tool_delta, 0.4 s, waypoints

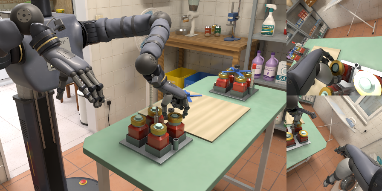R -167 270 625, 0 100 0, 96 -1 -28, 96, tips 15 -12 123, 21 106 124, 4 106 125, -13 107 122, -28 104 102. L 112 446 857, 0 100 0, -99 0 -13, 33, tips 16 -14 124, 14 -77 125, 6 -45 62, -10 -43 56, -22 -41 51. Base. Camera 557, 0 39 92, 100 1 0

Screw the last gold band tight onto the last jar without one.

R500500500500500500500 L501498501500500593484t499477496i503522495m500500500r500500500l500500500 B500500500
